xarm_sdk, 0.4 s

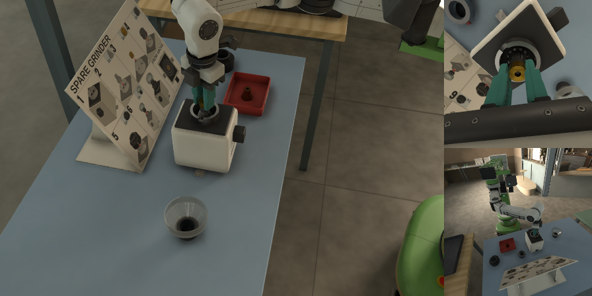R 847 375 201, 0 0 -100, -97 24 0, 24. Camera 424 1096 981, 30 -58 -75, -89 -46 0
arm.set_servo_cartesian([847.2, 375.1, 200.9, 179.9, 0.2, -104.0])
arm.set_gripper_position(215)

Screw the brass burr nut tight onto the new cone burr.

arm.set_servo_cartesian([847.9, 375.0, 201.0, 179.9, 0.2, -107.0])
arm.set_gripper_position(306)
